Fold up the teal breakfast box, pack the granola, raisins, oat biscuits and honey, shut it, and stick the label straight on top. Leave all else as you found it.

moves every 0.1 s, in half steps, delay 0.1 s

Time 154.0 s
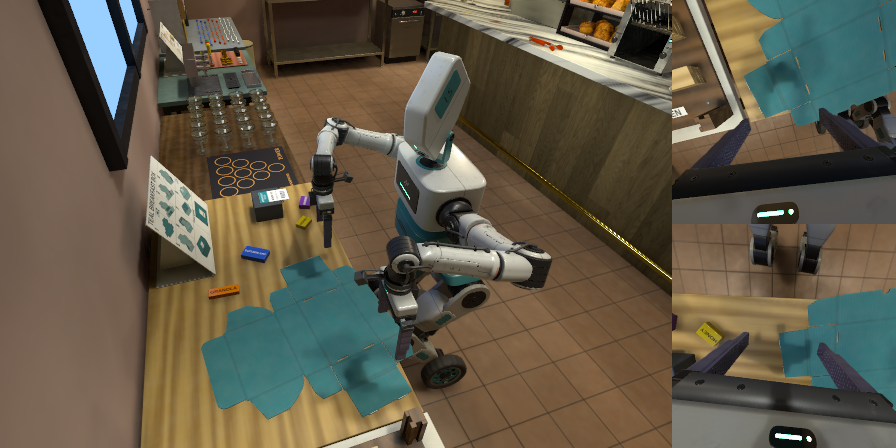C539 R492723505500600500520500402128e502666579 L536710395500600500480500598128e608660403

hold
R500496500 L500496500
R500488500e500488500 L500488500e500488500
R500476500e500474500 L500476500e500474500
R500464500e500464500 L500464500e500464500
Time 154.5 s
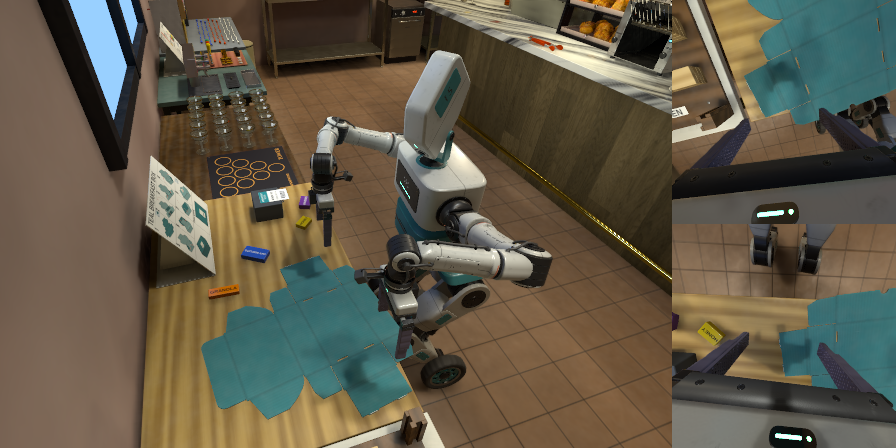C539 R492721505500600500520500402128e502665579 L536708395500600500480500598128e608659403

R500454500e502458499 L500454500e498458501
R500452500e502456499 L500452500e499454503
R500456500e500460500 L500456500e500458500
R500458500e500458500 L500458500e500458500
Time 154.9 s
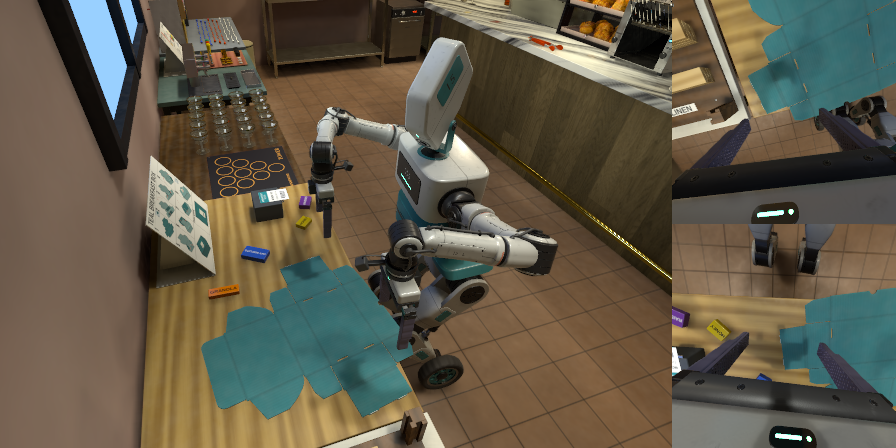C539 R492711505500600500520500402128e502656579 L536698395500600500480500598128e608650404

R500458500e500458500 L500458500e500458500
R500458500e500458500 L500458500e500458500
R500460500e500458500 L500460500e500460500
R500460500e500460500 L500460500e500460500
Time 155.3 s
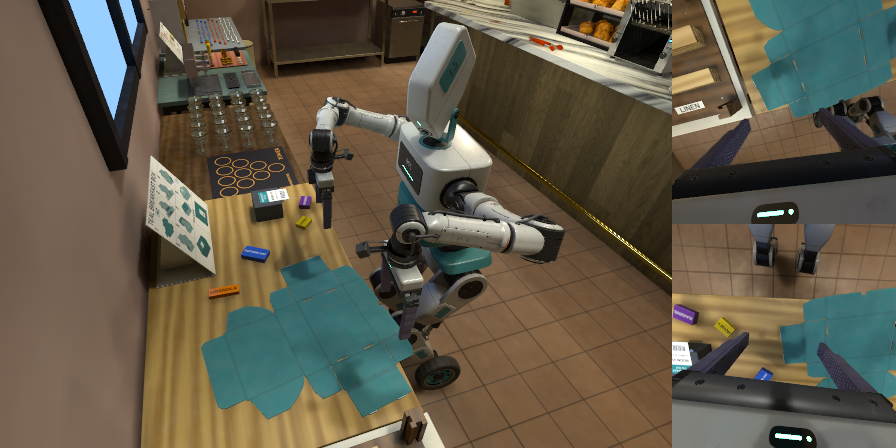C539 R492702505500600500520500402128e502646579 L536688395500600500480500598128e608640404

R500460500e500460500 L500460500e500460500
R500462500e500460500 L500460500e500460500
R500462500e500462500 L500462500e500462500
R500462500e500462500 L500464500e500462500
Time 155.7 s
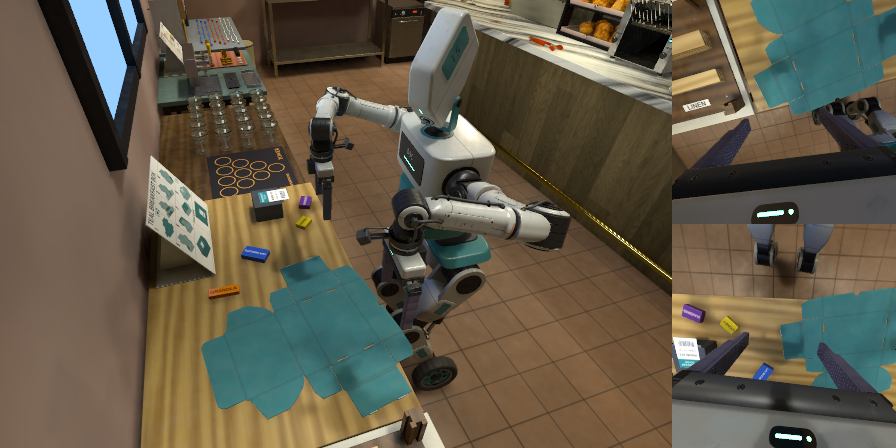C539 R492693505500600500520500402128e502637579 L536679395500600500480500598128e608631404

R500464500e500462500 L500464500e500462500
R500464500e500462500 L500462500e500462500
R500464500e498464501 L500464500e499464498
R500472500e496466502 L500472500e500468496
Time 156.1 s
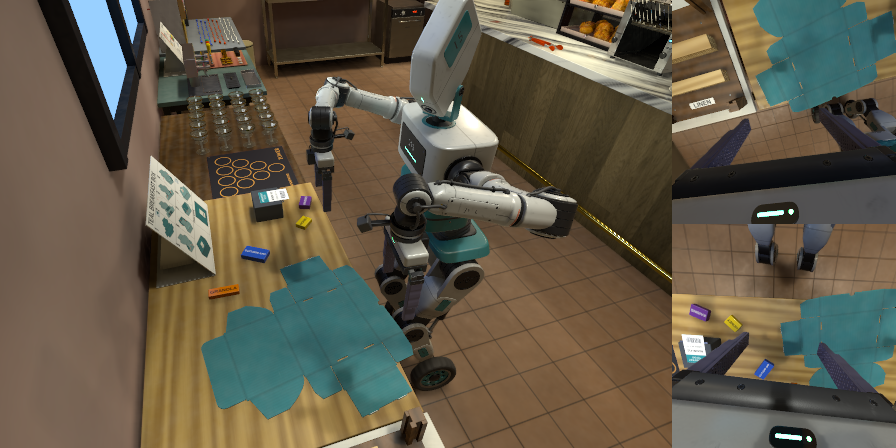C539 R492685505500600500520500402128e502629579 L536671395500600500480500598128e608623404

R500486500e498478501 L500486500e501480497
R500496500
hold
hold
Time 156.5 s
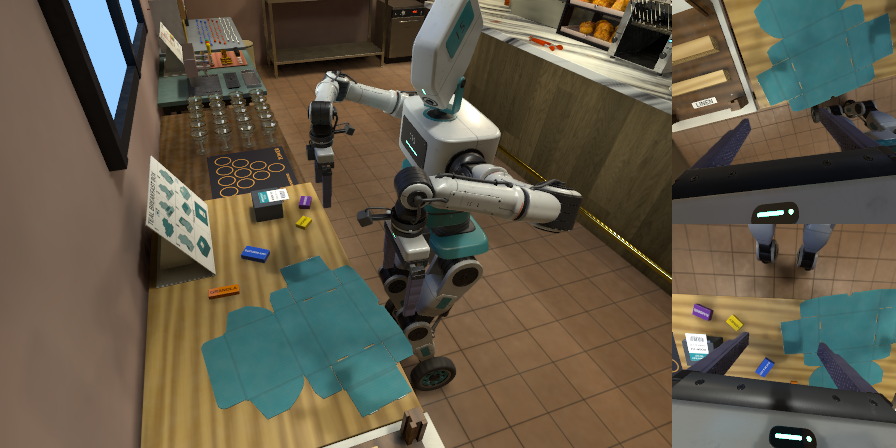C539 R492682505500600500520500402128e501624579 L536669395500600500480500598128e608619403

L500498500
hold
R502502510500500500488
R505506533
R508512560500500500467
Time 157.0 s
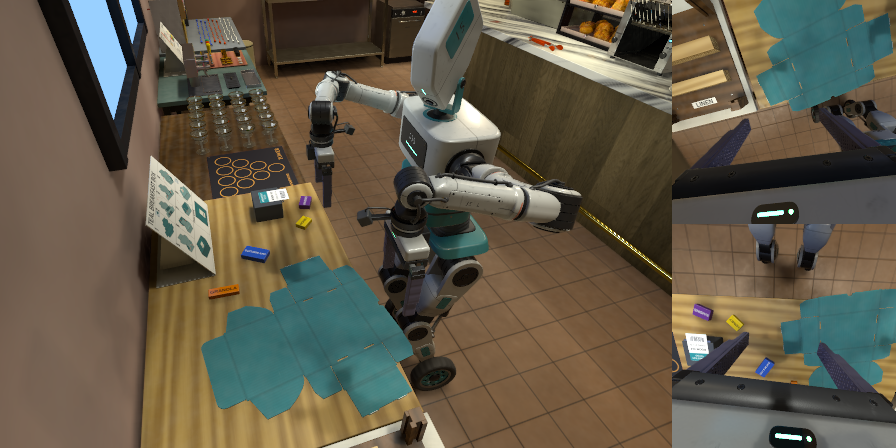C539 R492682506500600500520500402128e501624580 L536668395500600500480500598128e608618403

R511516581
R513518593500500500462
R515520599
R516520601501500497477
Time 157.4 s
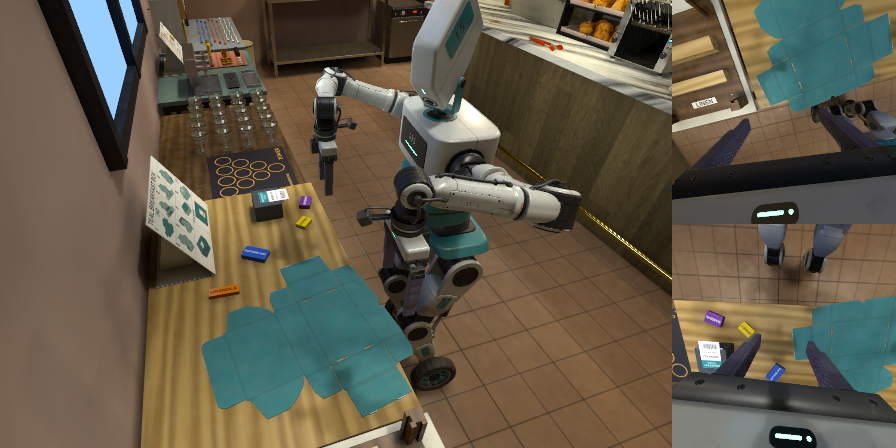C539 R495685522499600499520499402074e500626598 L536668395500600500480500598128e608619403

R514520601
R514520601502500499478e527514596
R516522601e534514592
R515520599502500499479e540520590
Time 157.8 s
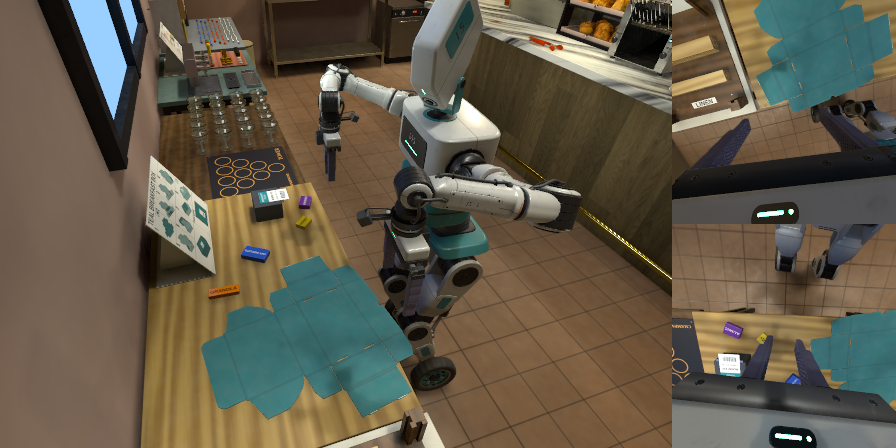C539 R498690545499600499520499402031e504630620 L536668395500600500480500598128e608619403

R514520595e546524589
R513518584502500499490e546522575
R511512566e539516555
R506506541e526508532
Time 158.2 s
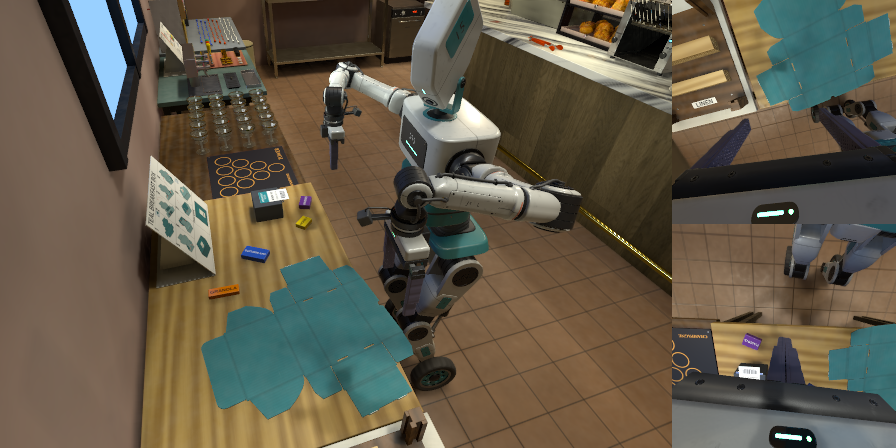C539 R501694565499600499520499402000e514635639 L536668395500600500480500598128e608618403

R501504517
hold
hold
hold
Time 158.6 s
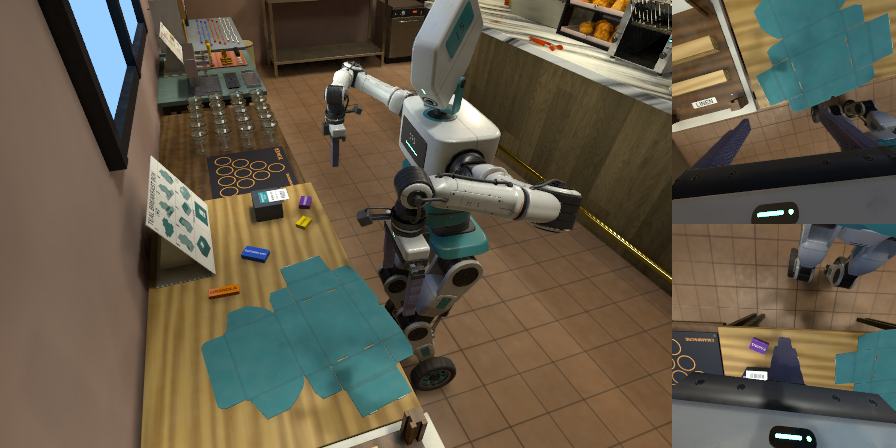C539 R502695571500600500520500402000e518637644 L536668395500600500480500598128e608618403

hold
L500502500500502500500
L499506498501504502500
L498512496501506502500
L497516495499508503500e505508497
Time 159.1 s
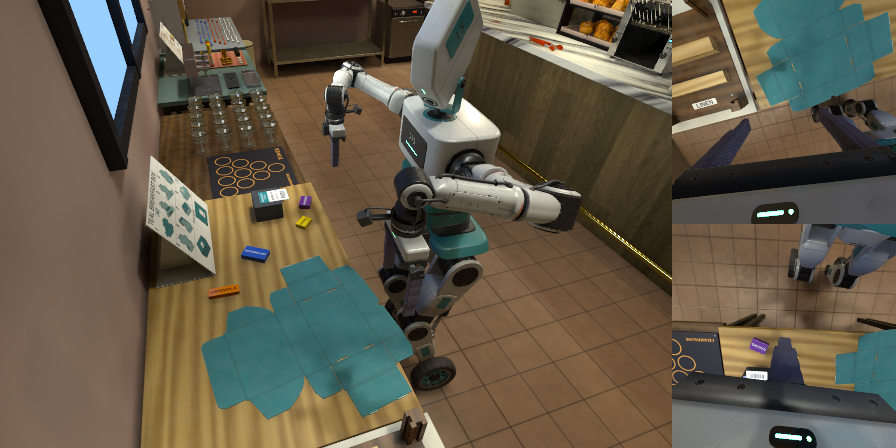C539 R502695571500600500520500402000e518637644 L536669395500600500482500598128e608619403

L496522495500512504500e510510498
L495526494501516506500e512512497
L495532494501518506500e512514497
L491536495501520506500e511520495
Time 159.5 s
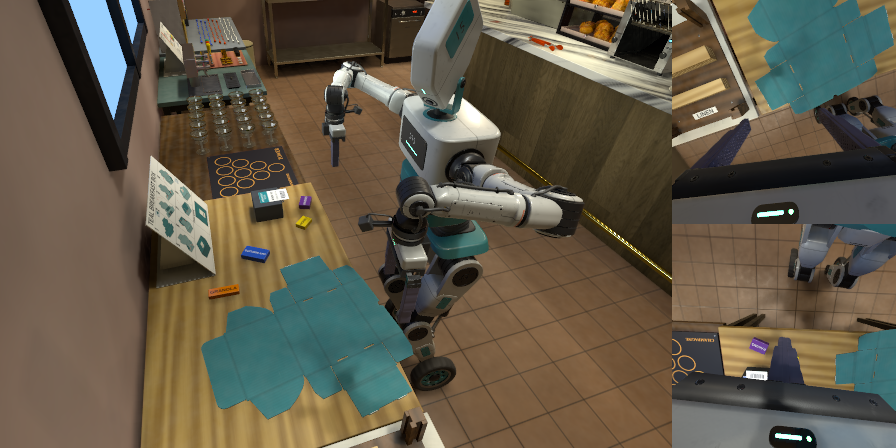C539 R502695570500600500520500402000e518636644 L535674394497600501490499600128e610622402

L487540500500524509500e510526493
L483544501499528512500e512530492
L478548504497534512500e510530493
L465548505494540516500e508526494
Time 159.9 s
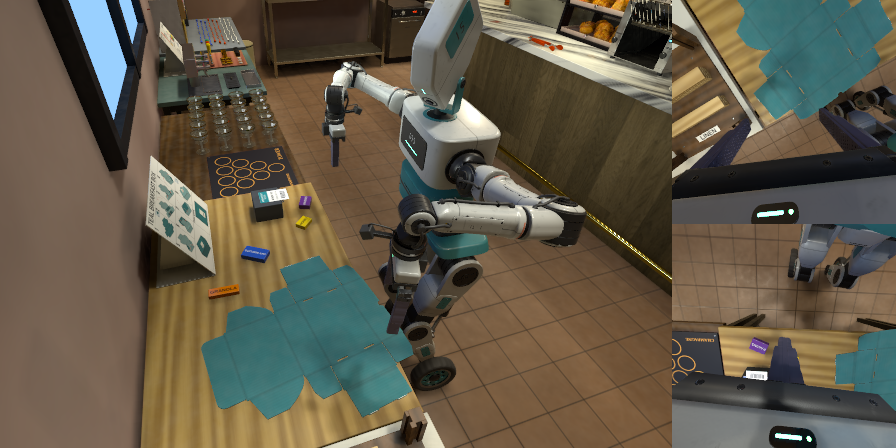C539 R502695570500600500520500402000e518637644 L532682393490599502509499600128e613627401

L448538507489544523500e512520497
L436516506481544531500e509508500
R501500502 L428494503475542536500e515496504
L425476504471540538500e517486508
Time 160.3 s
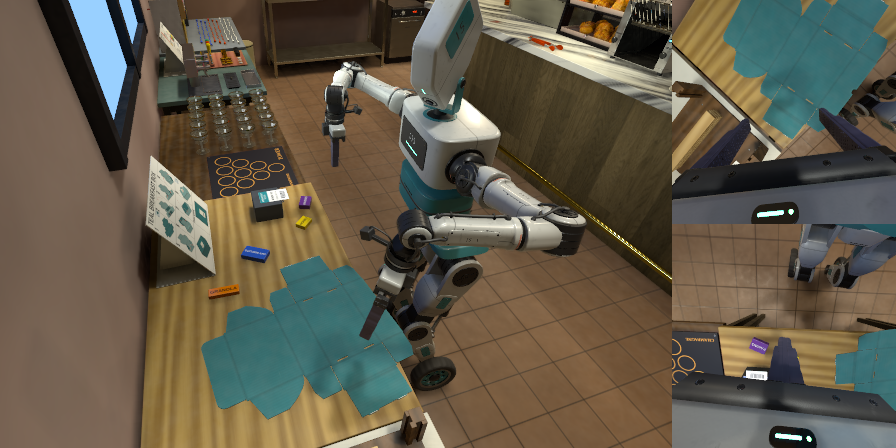C539 R502695570500600500520500402000e518637644 L522690394474596499540512591128e614631400

L425464509469540539500e515482508
L425452515468540539500e518480509
L428442525465542543500e519480511
L431436537463544544500e519478513
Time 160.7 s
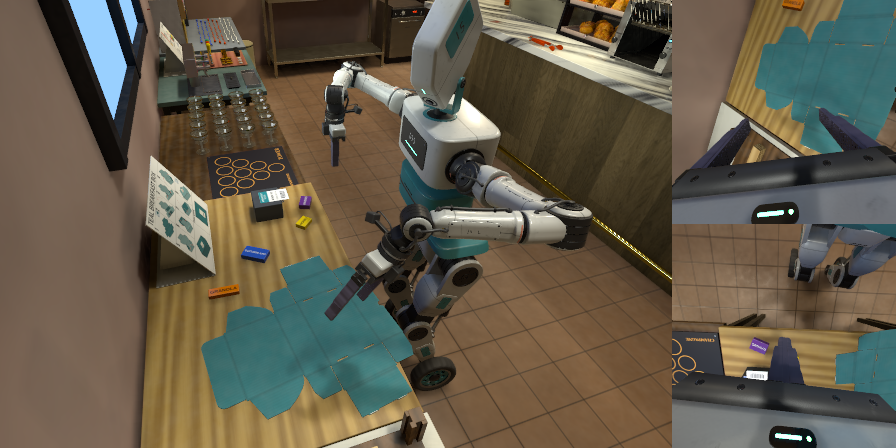C539 R502695571500600500520500402000e518636644 L505683396445583490557545569128e617628402

L437430549463546544500e519478513
L439430559464548546500e515490508
L438432566466548549500e505510497
L435442573470546554500e489536485
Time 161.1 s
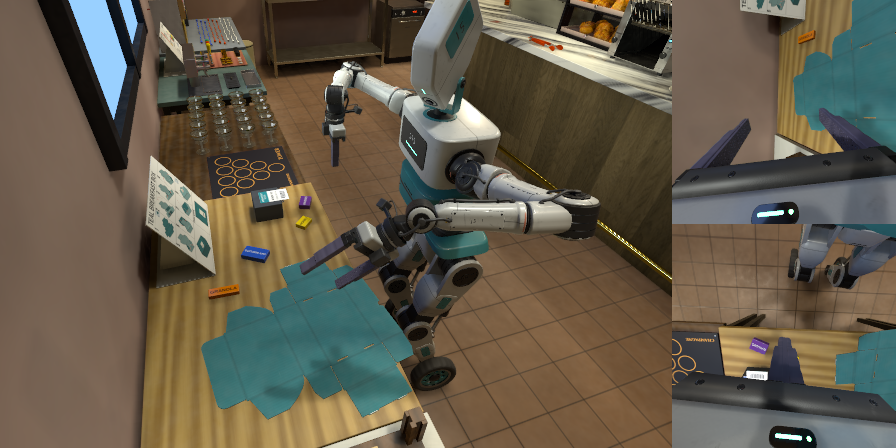C539 R502695571500600500520500402000e518637644 L491669407419558494554579531128e621624404

L435460577479542554500e477560475
L443478582487540548500e463576473
L456488589492538544500e458582476
L470492600492540544500
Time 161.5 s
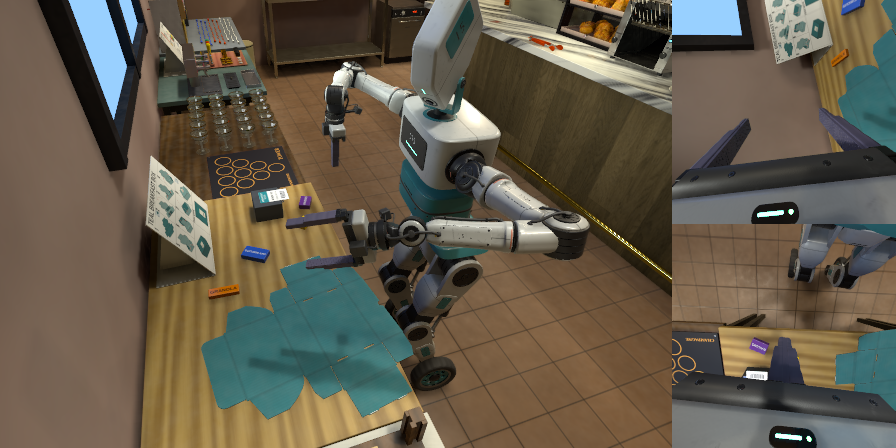C539 R502695571500600500520500402000e518637644 L477659424404524516524597501128e616636399

L486494617489544543500
L505488628482546546500
L529474641472550553500
R500500500 L556454653459552563500
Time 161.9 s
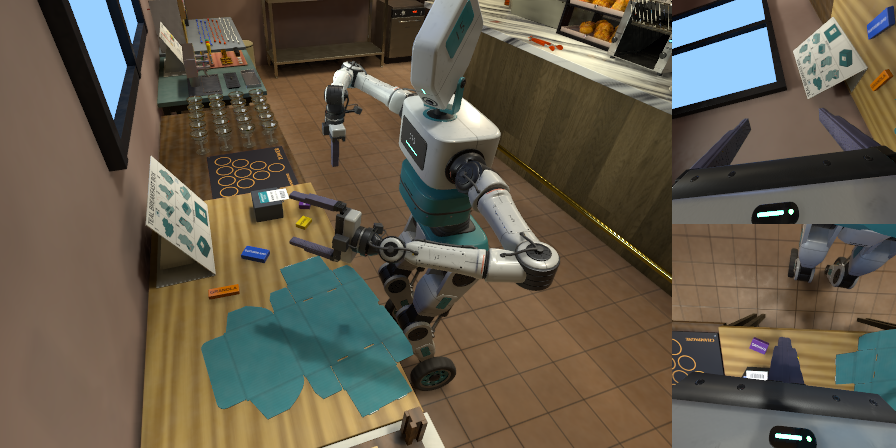C539 R502695571500600500520500402000e518637644 L474657449411495546489599490128e606654397

L584446655448554573500e457528502
L606456651441554581500e457514502
L618480639440554583500e457508502
L623510621440554583500e453498502
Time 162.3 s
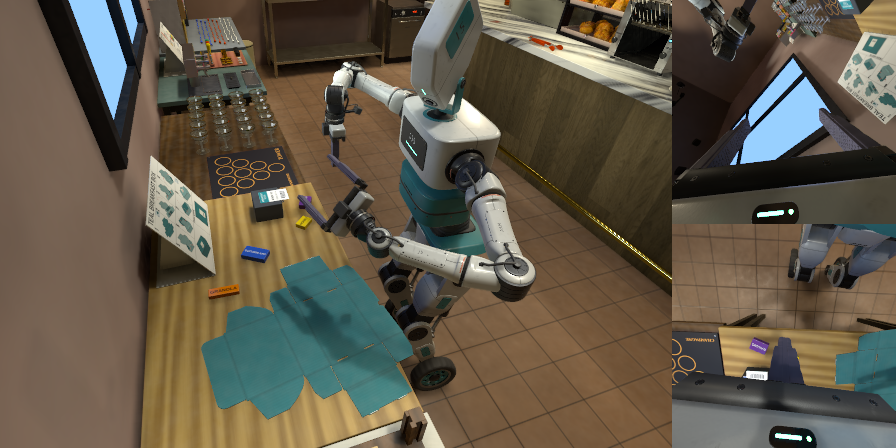C539 R502695571500600500520500402000e518637644 L491647482446480581433569473128e597662397

L621536598441554581500e451490503
L614558574441554576500e453490504
L603578551441554572500e452488507
L587590525443554567500e452480507
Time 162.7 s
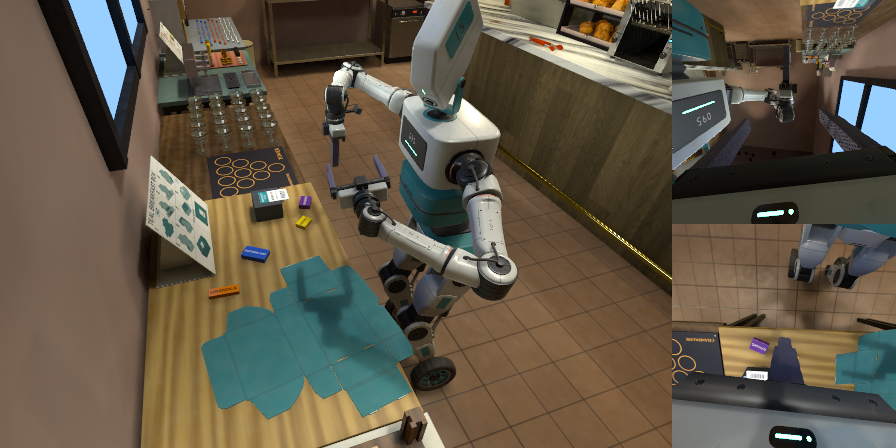C539 R502695571500600500520500402000e518637644 L517654505491502600401506491128e587661398

L569596501445552561500e458472504
L550596479446550559500e458472509
L533592462446548554500e460474510
L517584448447544547500e463468511
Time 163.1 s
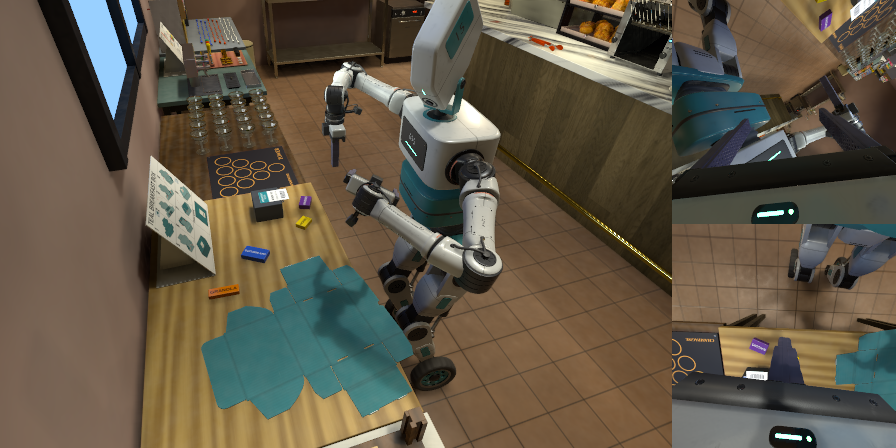C539 R502695571500600500520500402000e518637644 L533675506518545587414465536128e578656399

L502572437447540542500e470468507
L489558430450538539500e470468507
L484546428454534533500e477470508
L479534428455530527500e478466510
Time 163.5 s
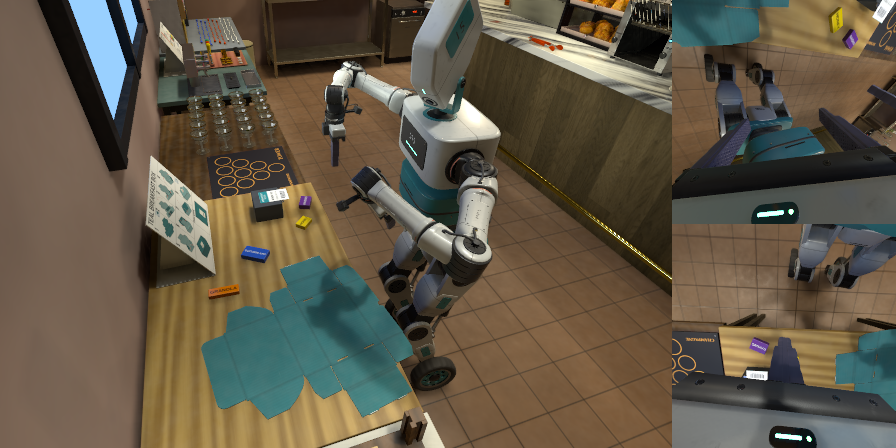C539 R502695571500600500520500402000e518636644 L534691493519581556445462574128e571650401

L474522430458526524500e480468509
L472512436462522522500e486474507
L475506441466518518500e486476509
L477500447470514516500e492480506
